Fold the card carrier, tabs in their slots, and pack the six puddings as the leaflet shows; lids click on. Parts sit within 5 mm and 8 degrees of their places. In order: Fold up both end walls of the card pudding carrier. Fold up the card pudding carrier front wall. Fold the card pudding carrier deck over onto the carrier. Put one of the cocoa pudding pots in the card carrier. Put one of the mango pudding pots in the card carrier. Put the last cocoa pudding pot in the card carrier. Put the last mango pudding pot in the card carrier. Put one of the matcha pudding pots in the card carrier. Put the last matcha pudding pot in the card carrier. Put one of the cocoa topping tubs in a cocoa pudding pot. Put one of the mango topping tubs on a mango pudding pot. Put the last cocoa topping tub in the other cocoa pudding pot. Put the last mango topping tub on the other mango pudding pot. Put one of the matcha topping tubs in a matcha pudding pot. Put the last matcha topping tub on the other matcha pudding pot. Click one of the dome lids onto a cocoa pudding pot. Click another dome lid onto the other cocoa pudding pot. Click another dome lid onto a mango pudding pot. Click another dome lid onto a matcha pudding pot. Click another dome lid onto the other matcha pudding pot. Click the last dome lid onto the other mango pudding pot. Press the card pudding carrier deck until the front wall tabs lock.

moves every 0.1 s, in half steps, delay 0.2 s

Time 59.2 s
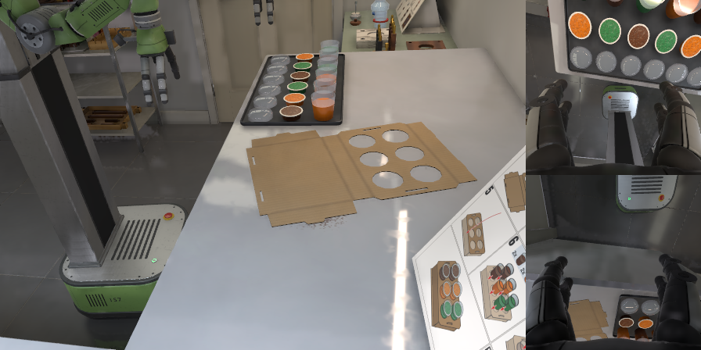C534 R428602505500600500504500600126t518426647i518574647m482574647r482426647e358566523 L494587592500600500496500400126t518574647i518426647m482426647r482574647e420540609

R498498500 L498498500
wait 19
Re506510499 Le502498500
hold
hold
hold
hold
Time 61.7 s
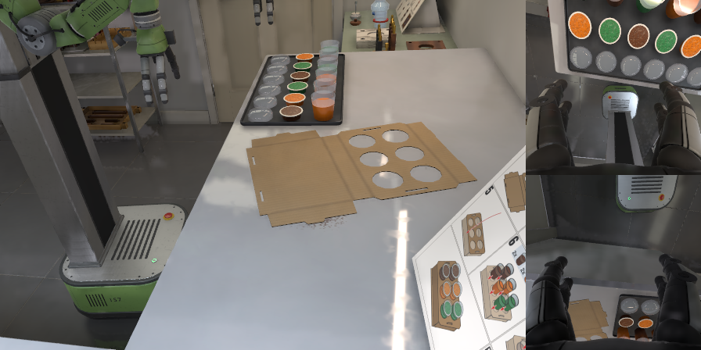C534 R428602505500600500504500600126t518426647i518574647m482574647r482426647e358567523 L494587592500600500496500400126t518574647i518426647m482426647r482574647e420540609

hold
B505496494
B513490484
L500500498 B523483472
B531476461
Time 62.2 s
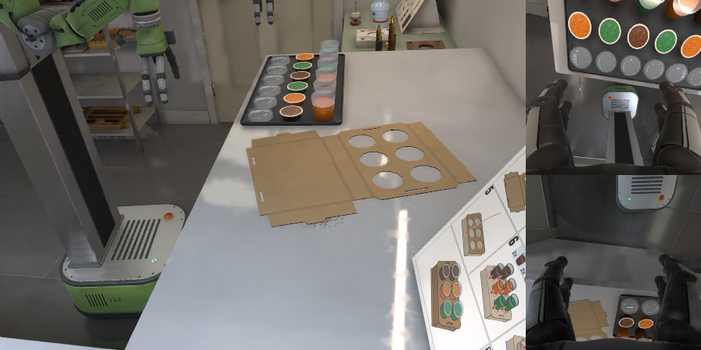C534 R428602504500600500505500600126t518426647i518574647m482574647r482426647e359567522 L494587592500600500496500400126t518574647i518426647m482426647r482574647e421540608

R506506490 B538468451
B544463443
B548459437
B551457433
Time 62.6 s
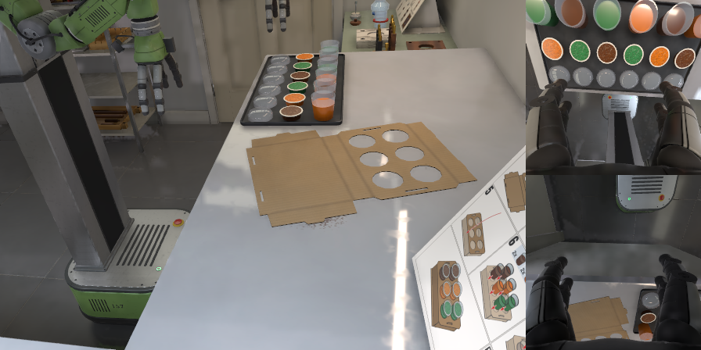C534 R432602486500600499515501599126t518426647i518574647m482574647r482426647e365567510 L506587566500600500485500401126t518574647i518426647m482426647r482574647e435540589

B551457433
B550458434
B548460438
B544463443
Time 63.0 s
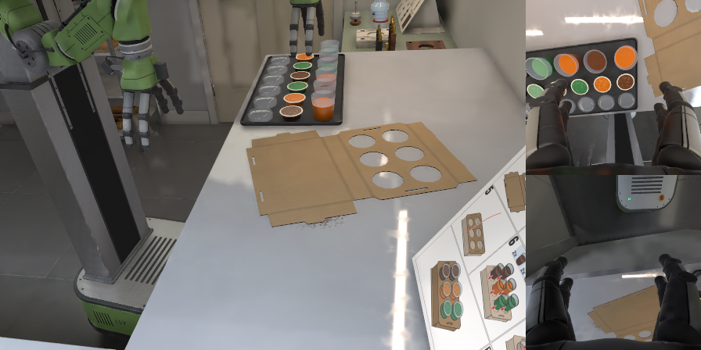C534 R433602450500600500533500594126t518426647i518574647m482574647r482426647e371567487 L522587514500600500467500406126t518574647i518426647m482426647r482574647e455540551

B538469450
B531475460
B523482471
B513490483
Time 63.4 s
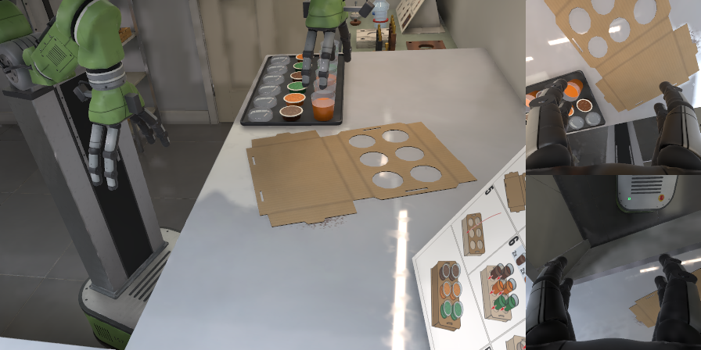C534 R428603418500600500548500587126t518426647i518574647m482574647r482426647e373567466 L526587467500600501452500412126t518574647i518426647m482426647r482574647e467540516

hold
hold
hold
hold
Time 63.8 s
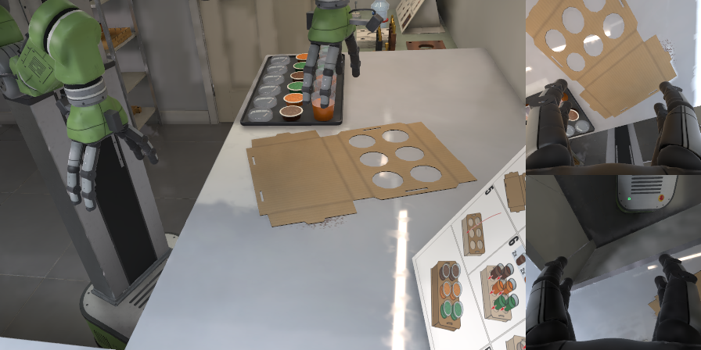C534 R425603408500600501554500584126t518426647i518574647m482574647r482426647e373567459 L526587450500600501447501415126t518574647i518426647m482426647r482574647e469540503

hold
hold
hold
hold
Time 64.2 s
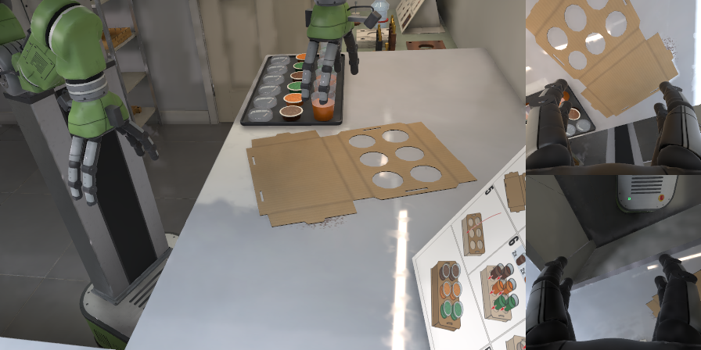C534 R425602409500600500553500585126t518426647i518574647m482574647r482426647e374567459 L526587453500600500447500415126t518574647i518426647m482426647r482574647e470540503

hold
hold
hold
R500508500e503508497 L500508500e503506497
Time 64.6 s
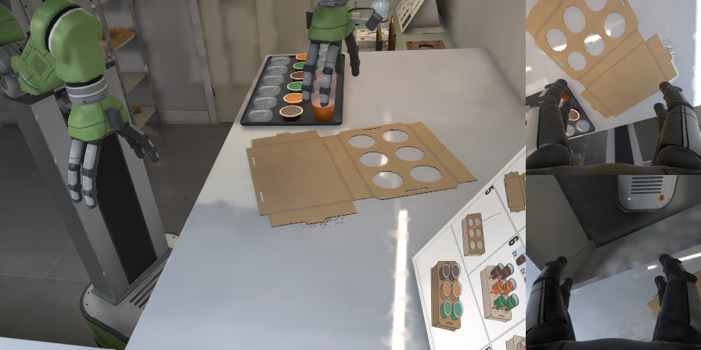C534 R425603408500600500553500585126t518426647i518574647m482574647r482426647e374567459 L526587451500600500447500415126t518574647i518426647m482426647r482574647e470540503

R500522500e503524497 L500522500e502522499
R498538501e502540499 L498538501e502538499
R498548501e502548499 L497548503e500548500
R498550501e502550499 L497550503e502550499
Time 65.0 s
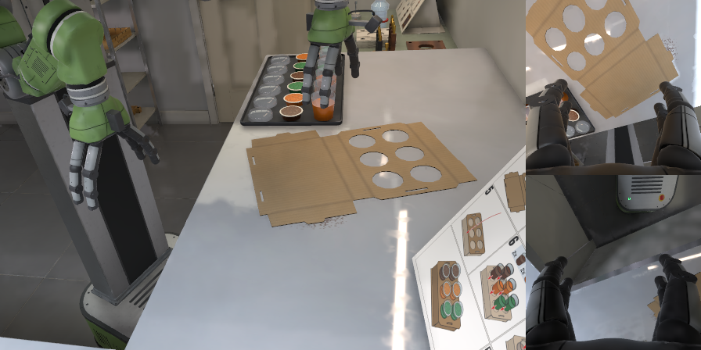C534 R425605409500600500553500585126t518426647i518574647m482574647r482426647e374569459 L526589452500600500447500415126t518574647i518426647m482426647r482574647e470542503

R498544501e502546499 L498542504e502546499
R498530501e502532499 L500528503e503532497
Re503516497
hold
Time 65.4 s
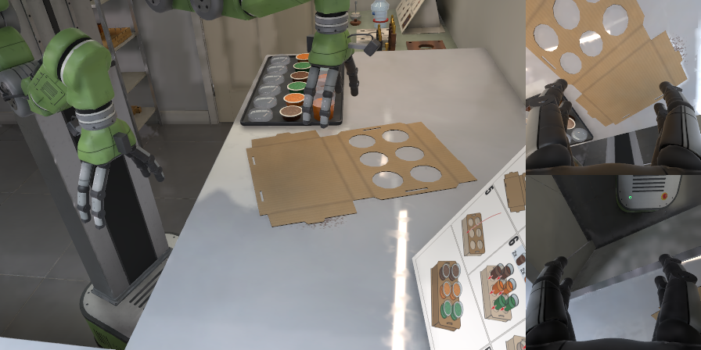C534 R425615409500600500553500585126t518426647i518574647m482574647r482426647e374579459 L526599452500600500447500415126t518574647i518426647m482426647r482574647e470552503

hold
L497500503
hold
R501500502500498500500t500503500i500497500m500497500r500503500 L500500506t500497500i500504500m500504500r500496500
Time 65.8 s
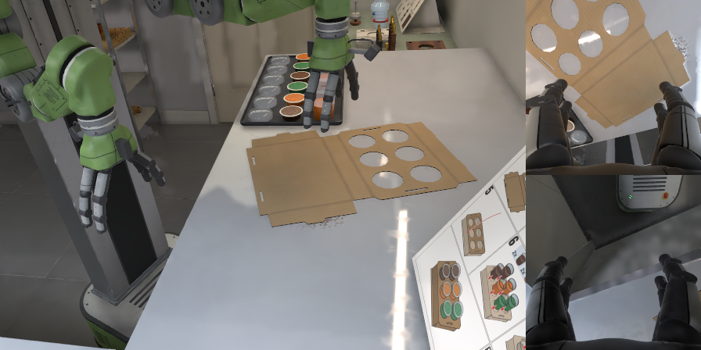C534 R425616409500600500553500585126t518426647i518574647m482574647r482426647e374581459 L526601452500600500447500415126t518574647i518426647m482426647r482574647e470554503

R508500503500486500500t500509500i500491500m500491500r500509500 L503502519500496500500t500491500i500509500m500509500r500491500
R515500503500474500500t500512500i500488500m500488500r500512500 L507506536500494500500t500488500i500512500m500512500r500488500
R525500502499460498500t500510500i500489500m500489500r500511500 L514512559498490501500t500489500i500511500m500511500r500489500
R532500504499450498500t500508500i500489500m500489500r500511500 L517516578498486501500t500492500i500511500m500511500r500489500
R535502504497444500500t500506500i500489500m500489500r500511500 L516518586498482501500t500494500i500511500m500511500r500489500
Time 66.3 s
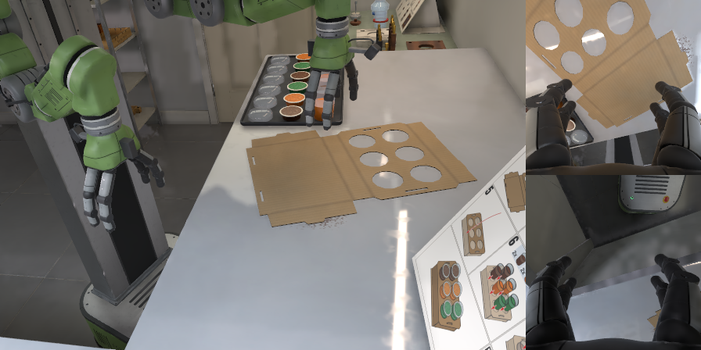C534 R427617409500600500545500589115t518434647i518565647m482565647r482435647e375581458 L526601455500600500449500414115t518566647i518435647m482435647r482565647e470555505

R537500503497444500500t500505500i500489500m500489500r500511500 L512518587498480501500t500495500i500511500m500511500r500489500
R534500502499446498500t500506500i500489500m500489500r500511500 L504520587498478501500t500495500i500511500m500511500r500489500
R535500501499446498500t500507500i500489496m500489496r500511496 L494524585498478501500t500493500i500511496m500511496r500489496
R533502501497444497500t500508500i500489492m500489492r500511492 L479528579498474501500t500492499i500511491m500511491r500489491
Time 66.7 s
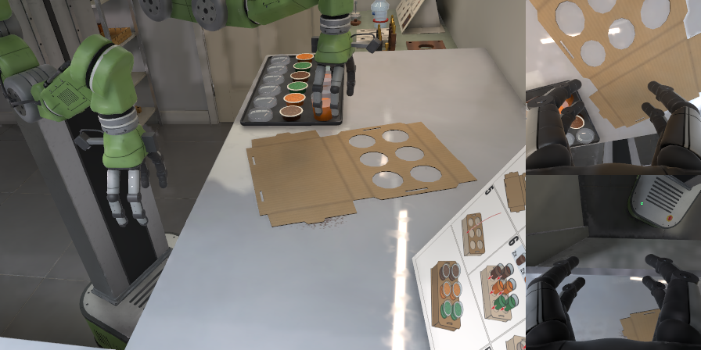C534 R434617409500600499509501600093t518444647i518552647m482552647r482448647e378580456 L530605472499600498459498409092t518556647i518448647m482448647r482552647e468560515

R535500501497444497500t500508499i500488486m500488486r500512486 L464530571498472501500t500491500i500512486m500512486r500488486
R534500502499446498500t500509496i500489487m500489487r500511487 L444530554498470501500t500491496i500512487m500512487r500488487
R535500501499446498500t500509492i500489491m500489491r500511491 L429530537498470501500t500491493i500511492m500511492r500489492
R535502501499444498500t500509489i500490496m500490496r500510496 L421528518498472501500t500491490i500511497m500511497r500489497
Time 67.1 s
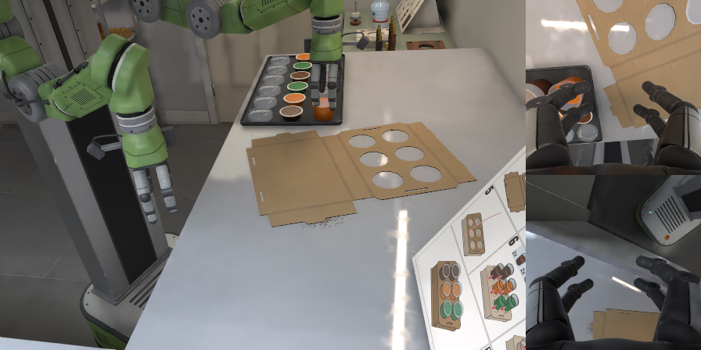C534 R442618409501600498469502595069t518453647i518537639m482537639r482463639e382579454 L526611488500600496477496403068t518547646i518463639m482463639r482537639e461568526

R534502500499444498500t500512487i500492499m500492499r500508499 L416526504498476501500t500488487i500506499m500506499r500494499
R534500500497446497500t500510491 L413524491498480501500t500490491i500505500m500505500r500495500
R535500501497446497500t500508495i500497500m500497500r500503500 L413522482498480501500t500492495
R534502502499446498500t500506499 L415520478497482503500t500494499i500502500m500502500r500498500
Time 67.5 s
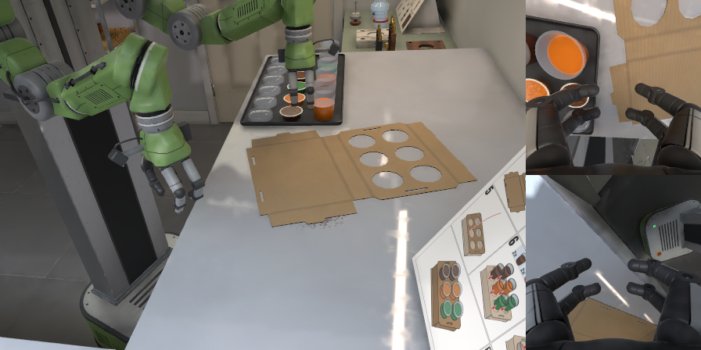C534 R450618409501600498434502575044t518466635i518525631m482525631r482475631e387577451 L511616493501600494496494400043t518534636i518475631m482475631r482525631e446576533

R535502501499444498500t500505500 L421516476497484503500t500495500
R535500501499444498500t500499500i500499500m500499500r500501500 L436514478500488503500t500495499i500501499m500501499r500499499
R535500501499446498500t500503500 L456508485500492503500
R535502501500446497500 L478504493
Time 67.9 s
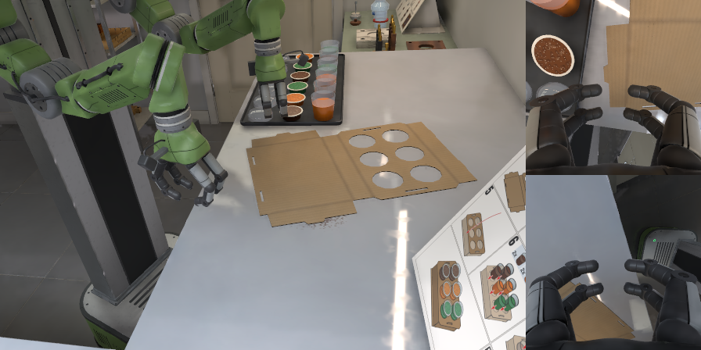C534 R458619409503600499410503544031t518475631i518522631m482522631r482478631e392575449 L494620489501600492510492401031t518525631i518478631m482478631r482522631e434582537

R535502501500444497500
R534500502500444497500i500501500
R534500500500446497500m500501500r500499500 Li500500501m500500501r500500501
R534500500500446497500
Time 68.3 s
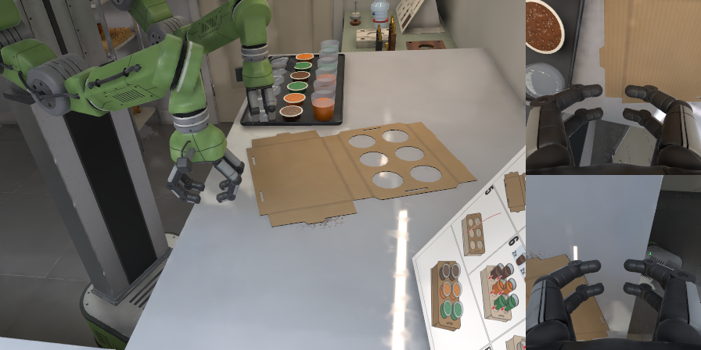C534 R465619409504600500400504505028t518477631i518521631m482521631r482479631e398573447 L488622486501600492513492401027t518522630i518478630m482478630r482522630e432583539

R535500501500444497500
R534500502500444497500
R534502502502446499500
R534500500502446499500
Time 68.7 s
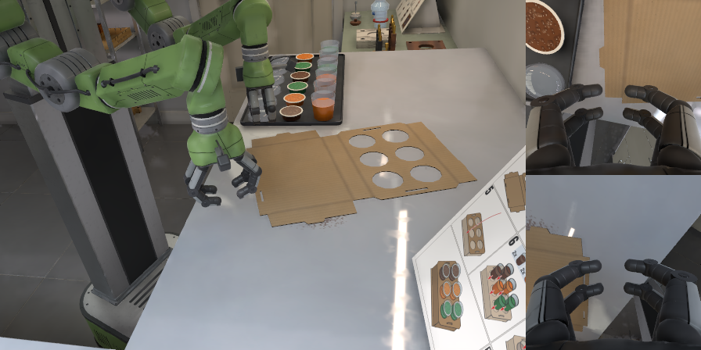C534 R473620409504600502406505465029t518478631i518522631m482522631r482478631e403570444 L488622486501600492513492401027t518522630i518478631m482478631r482522631e432583539

R535500501500444497500
R535500501500444497500
R535500501500446497500
R535500501500446497500
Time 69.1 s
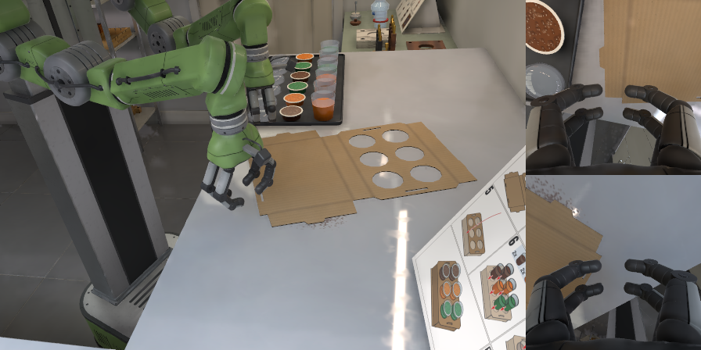C534 R481620409503600505427506431029t518478631i518522631m482522631r482478631e410566442 L488622486500600492513492401027t518522630i518478631m482478631r482522631e432583539

R535502501500446497500
R534500500500444497500
R534500500502444499500
R535500501502446499500e539460487 Le502502499
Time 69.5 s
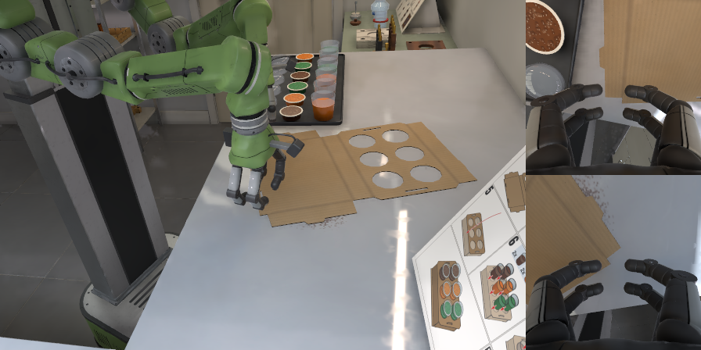C534 R488621409502600506460507409029t518478631i518522631m482522631r482478631e418562439 L488622486501600492513492401027t518522630i518478631m482478631r482522631e432583539

R534500502500448497500e538466489
R528498502500456497500
R518500500500468497500 L497500503
R508496501500484497500
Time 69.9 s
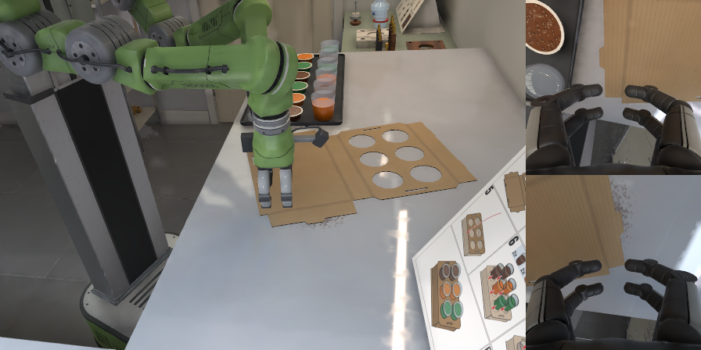C534 R495621409499600508494508401029t518478631i518522631m482522631r482478631e426555437 L488621486501600492513492401027t518522630i518478631m482478631r482522631e432583539

hold
hold
hold
hold
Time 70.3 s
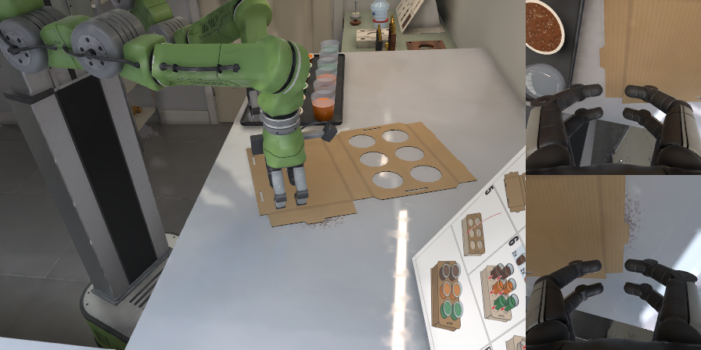C534 R499621410499600508513508401029t518478631i518522631m482522631r482478631e429553436 L488622486500600492513492401027t518522630i518478631m482478631r482522631e432583539

hold
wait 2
R489514496 L496516501
R483532493 L494536500
R485556495 L492556499500500497500
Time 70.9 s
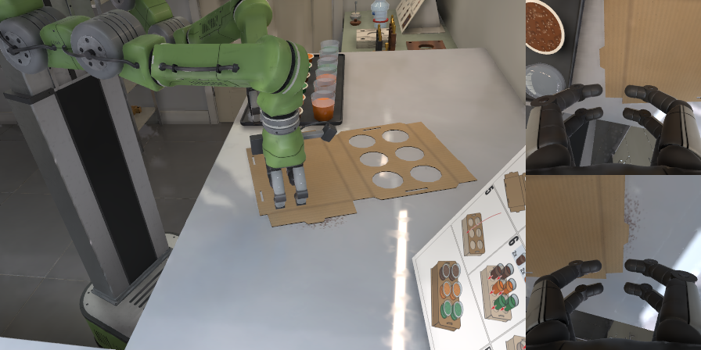C534 R499621409499600508513508401029t518478631i518522631m482522631r482478631e429553436 L488622486500600492513492401027t518522630i518478631m482478631r482522631e432583539

R495566497 L492562499
R497558500 L494554500
R498536501 L497536500
R498520501 L498518501
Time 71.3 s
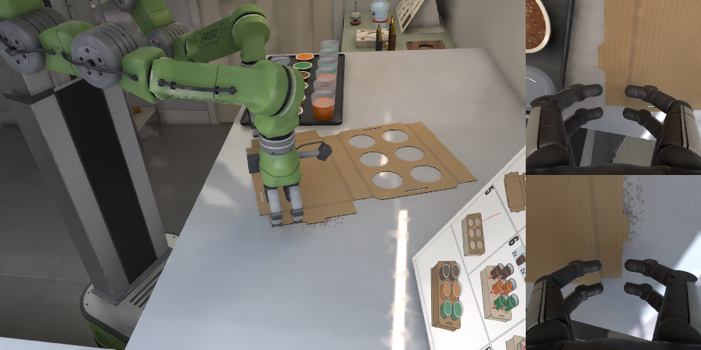C534 R496632408499600508513508401029t518478631i518522631m482522631r482478631e428558436 L487632486501600493513492401027t518522630i518478631m482478631r482522631e430588540

R498510501 L497510503
R497506505 L499506498497500500500
R496504511503500500500 L499506493i500499500m500499500
R496504514504500502500i500500501 L499506490497500500500m500499501
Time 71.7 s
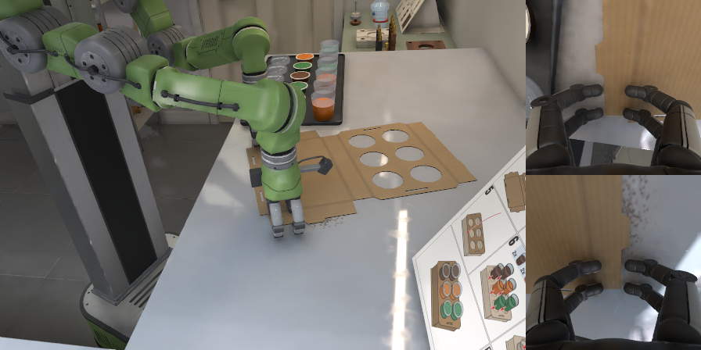C534 R497637408499600508513508401028t518478631i518522630m482522630r482478631e428560435 L487637486502600492513492401026t518522630i518479630m482479630r482522631e429589541

R495504512504500502500m500499501 L498506489497502500500
R488504508503502500500i500499501 L495504491r500501500
R477506501503504500500 L492506494497504500500i500501501
R461506497501508502500 L485506492498508501500
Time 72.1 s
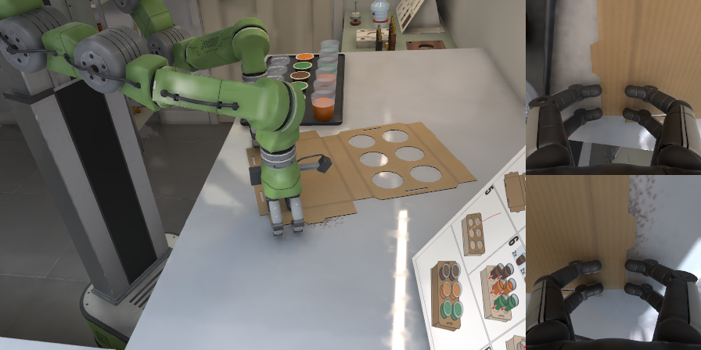C534 R497637410499600509513509401029t518478631i518523630m482523630r482478631e428560436 L487637485502600491513491401029t518522630i518477630m482477630r482521631e429590540

R445506495501512502500 L478506490498512501500i500503501
R435506492503516503500i500498500m500498500 L473506487500516500500m500503501
R428508490504518502500i500497499m500497500 L470506486500518500500
R426508490504518502500 L471506485498518501500i500504501m500504502
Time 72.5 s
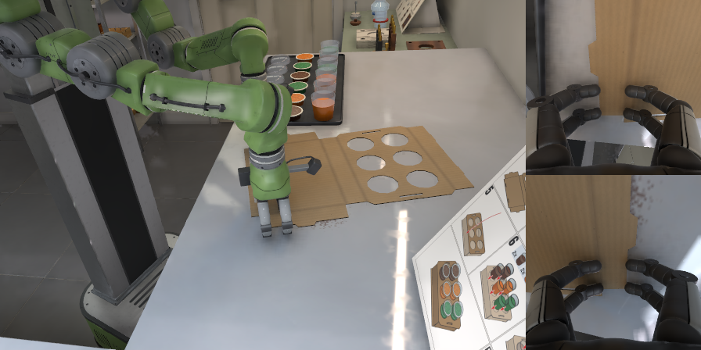C534 R491637409500600509508509401030t518478631i518524631m482523631r482478631e422563437 L486637483501600490508490401030t518522630i518476630m482476630r482522631e429589540

R425506493503518503500 L473506484498516501500i500504501
R432506495501516502500i500497499m500497500 L473506484498516501500i500504501
R444506496501514502500 L477508486498514501500i500505500m500504501
R456506498503510503500 L480508489498510501500m500505501
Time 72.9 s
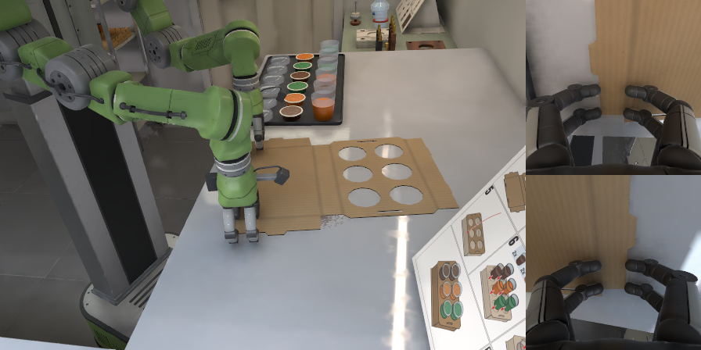C534 R477637406501600509495509401029t518478631i518523631m482523631r482478631e410568439 L481637481500600491495491401029t518522630i518476631m482476631r482522631e428589541

R469506501503508503500i500496499m500496500 L485508492498506501500
R483504499501504502500 L490504498498504501500
R490500495 L493502504501502502500i500505499m500505500
R493496492498500501500 L495498507
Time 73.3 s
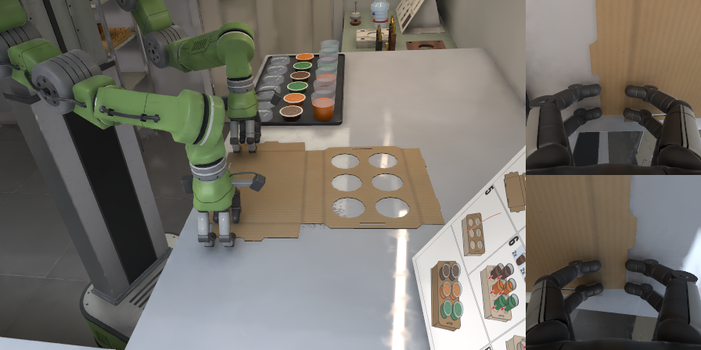C534 R468637404502600509488509401029t518478631i518523631m482523631r482478631e403570441 L478637479500600491487491401029t518522630i518477631m482477631r482522631e428589541

R493494492 L497496508
R496494495i500501500m500501500 L499494508502500499500i500500499m500501500
Ri500502500m500502500 Li500498500m500497500
Li500497501
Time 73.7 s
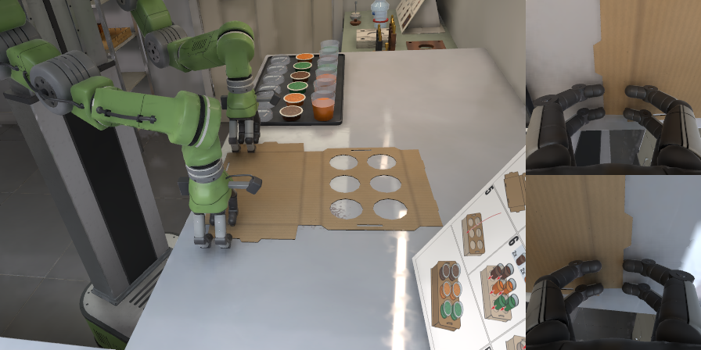C534 R467637403501600508487508401026t518478631i518519630m482519631r482478631e402570441 L478636480499600492486492401024t518522630i518481631m482481631r482522631e427589541

R500498503m500502500 Li500497501
Li500498500
hold
hold
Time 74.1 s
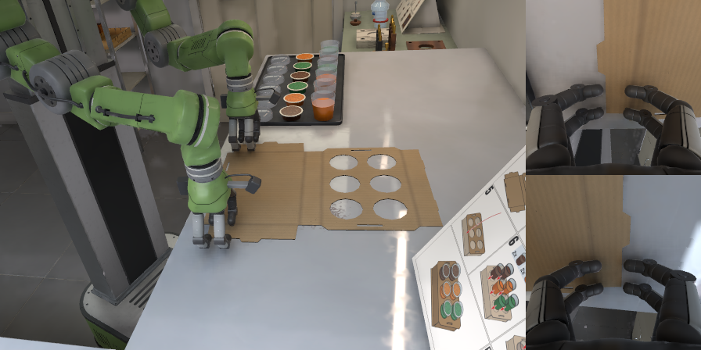C534 R467636403501600508487508401027t518478631i518521630m482521631r482478631e402570441 L478636481499600492486492401026t518522630i518479631m482479631r482522631e427589541

R500498503
hold
hold
hold
R504502499 L496500483
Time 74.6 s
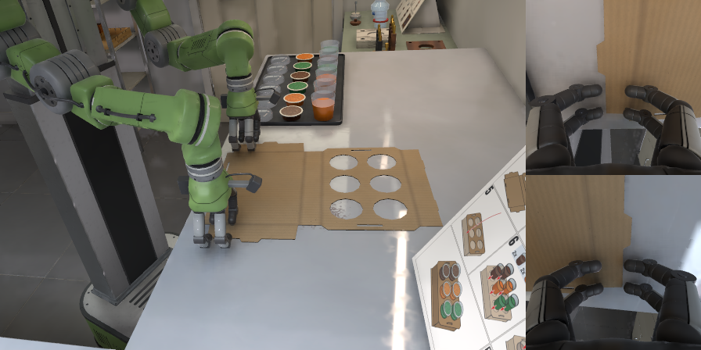C534 R467636403501600508487508401028t518478631i518521630m482522631r482478631e402570441 L478636481499600492486492401027t518522630i518478631m482478631r482522631e427589541

R507506496 L494500463503498500500
R506508498 L493500443507498499500
R502508499 L494500431510500499500
R501506504i500501501 L492502433509500498500
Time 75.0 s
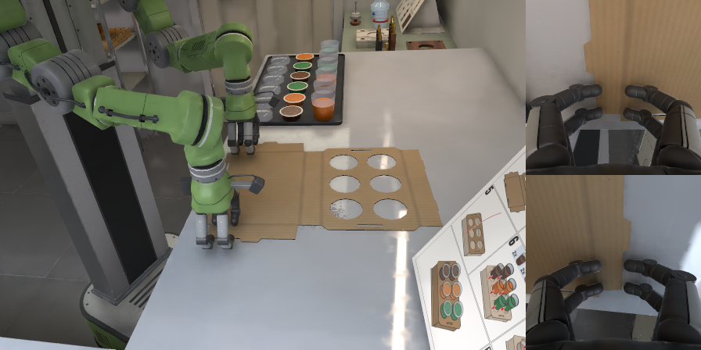C534 R468637402501600508487508401028t518478631i518521630m482522630r482478631e403570440 L477636476499600494487494401028t518522630i518478631m482478631r482522631e429588539

R501504510 L493504446504500499500
R499504514 L495510467
R499504514 L499518490500500500500
R498506513i500501501m500500501 L500518503
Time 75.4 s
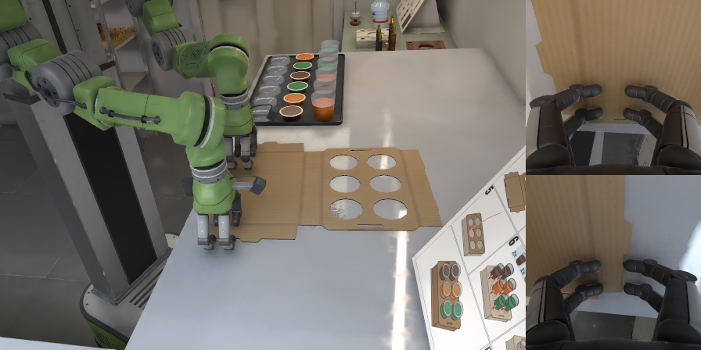C534 R469637403501600508487508401028t518478631i518522630m482522630r482478630e404570440 L476637463500600500487500401027t518522630i518478630m482478630r482522630e435587528

Ri500500501m500500501 Lt500501501m500500501
R498504507
R498502507501500502500m500498501 Li500500502m500499502r500502502
R498500507i500498500 Lt500501502
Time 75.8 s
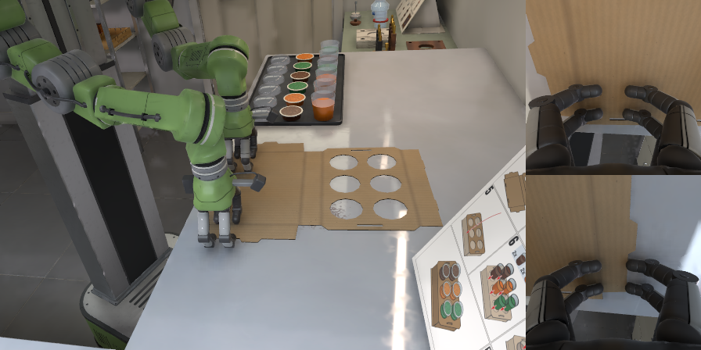C534 R469637404502600507487508401030t518478631i518524631m482524631r482478630e403570441 L476637462501600500487500401027t518521630i518478629m482478629r482521629e435587526

R498496507i500497500m500497500 Lm500500503
R499492508i500496499m500496499 Lt500502502i500501503r500503503
R499490508m500495498 Lt500502502
R501488510i500494498m500494498 Lt500502502
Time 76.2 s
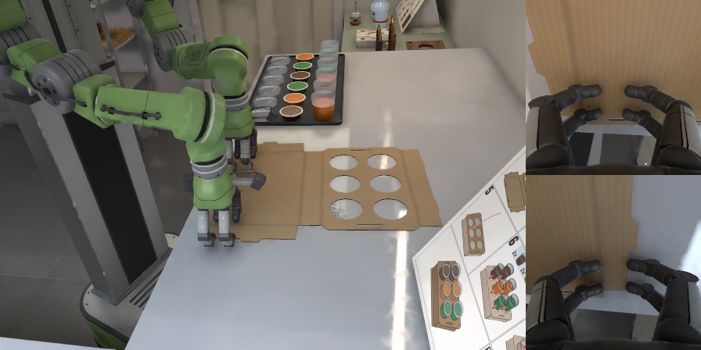C534 R469636404501600507487508401031t518478631i518525632m482525632r482478630e403570441 L476637462501600499487500401027t518521630i518477630m482478629r482521629e435587526

R500488513 Lm500499503
R502486514i500493497m500493497 Lt500502502r500504503
R500486516i500492496m500492497
R502488517m500491496 Lt500503502
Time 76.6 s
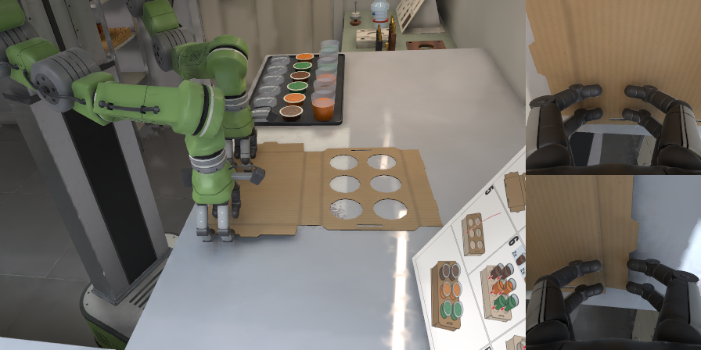C534 R469633405501600507487507401032t518478631i518526633m482526633r482478630e403569442 L476637462501600500487500401027t518521630i518478630m482478630r482521630e435587526

R503490521i500491496m500491496 Lm500499503r500505503
R502490524 L498518504
R501492526i500492497m500491497
R501496526 Li500501503
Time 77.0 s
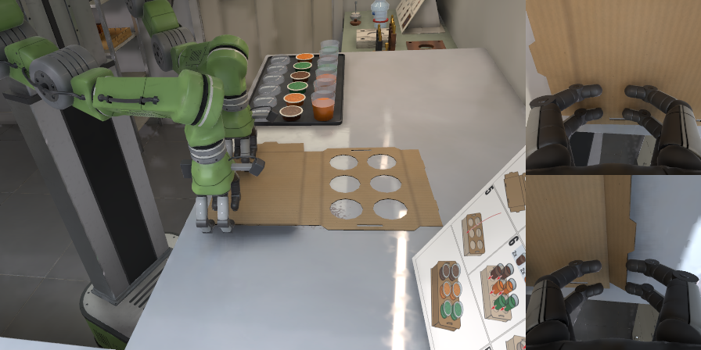C534 R469630407501600507487507401029t518478631i518523630m482523630r482478630e403568442 L476637462501600500487500401027t518521631i518478630m482478630r482521630e435587526

R502498524i500496500m500496500 Lt500503502m500499504r500506504
R502500524i500499501m500499501 Li500500503
R503500521i500501502m500501502
R502498514i500505502m500505502 Li500499502m500497503
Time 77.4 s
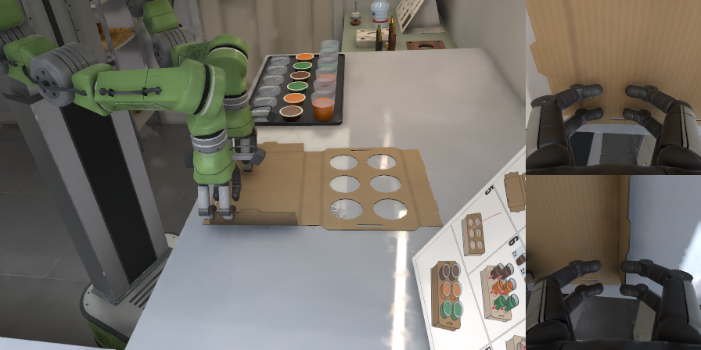C534 R469628412501600508487508401022t518478631i518516628m482516628r482478630e402568444 L476637462501600499487499401027t518522631i518479631m482479630r482522631e435587526

R502496509i500505502m500505502 Lr500505503
R501492507497500500500 Lt500502501
R502490511493500501500m500503501 L500516506
R504502520489500502500i500501500 L500500513498500501500i500499502m500497503r500506503
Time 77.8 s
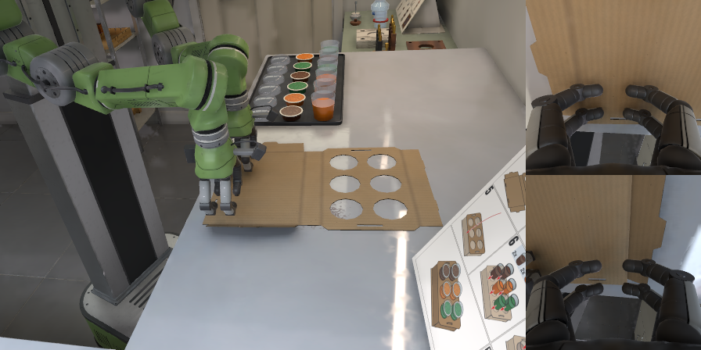C534 R470628415501600507487508401026t518478631i518520630m482520630r482478630e401568446 L476637462501600499487499401028t518523631i518479631m482479631r482522631e435587526

R504518529489500502500i500501500 L501484526496500501500t500501501i500498502m500496503
R502534524493500501500 L505476549491500502500t500499500i500498501
R499544520 L506476569489500502500t500498499i500500499m500500499r500498499
R498540510 L507486579490500501500i500500498m500502497r500496497
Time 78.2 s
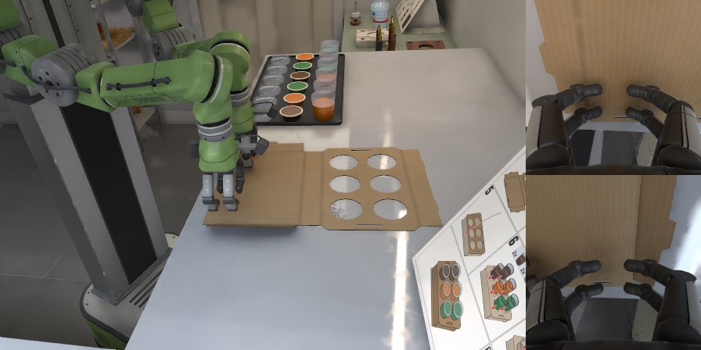C534 R471629418500600500487500401028t518478631i518522630m482522631r482478630e400569449 L476635465500600498487498401030t518524632i518478633m482476633r482527633e435587528

R498532504 L507494573t500499499r500495497
R497524500 L504502544i500500499
R499520498 L502508517
R497518500
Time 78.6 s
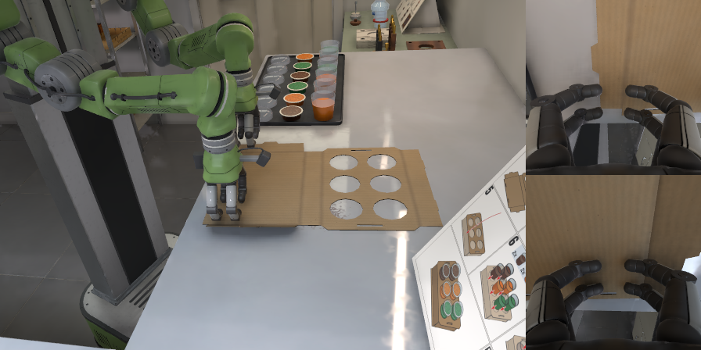C534 R471637420500600500487500401028t518478630i518522630m482522630r482478630e400573450 L478632479499600491487491401028t518522631i518478631m482478631r482523631e429587540

Rr500500501
hold
Ri500501501m500500502r500500502
hold
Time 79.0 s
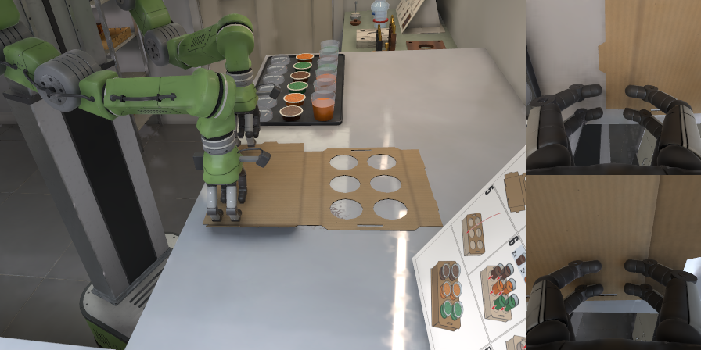C534 R471637420501600500487500401028t518478630i518522630m482522629r482478629e400573450 L478633481499600492487492401028t518522631i518478631m482478631r482522631e428588541

Rt500500502i500501502
Rr500500503 L500500497
Rm500500503 L502502496
Ri500501502
L502500499
hold
Rm500501502
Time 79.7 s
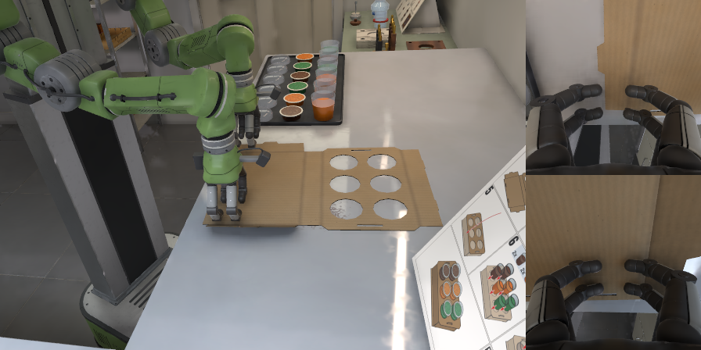C534 R471637420501600500487500401028t518478631i518522630m482522630r482478630e400573450 L478633480499600492487492401028t518522631i518478631m482478631r482522631e428588540

L502506499
L504514499
L504518499
L503518497
Rt500499501m500501503 L502514499
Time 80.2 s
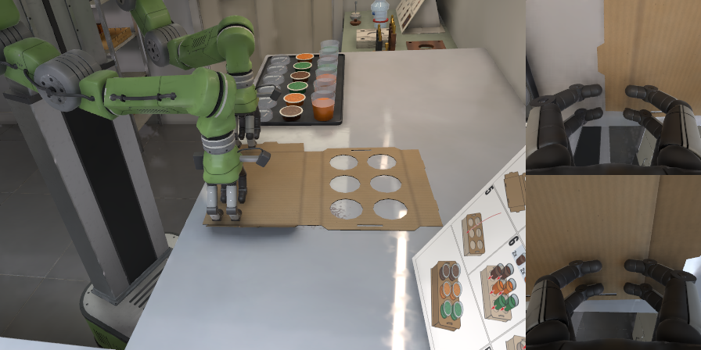C534 R471637420501600500487500401028t518478631i518522630m482522630r482478630e400573450 L478634480499600492487492401028t518522631i518478631m482478631r482522631e428588540

L502510499
Ri500502502r500499503 L500506497
L501506492
L501506489
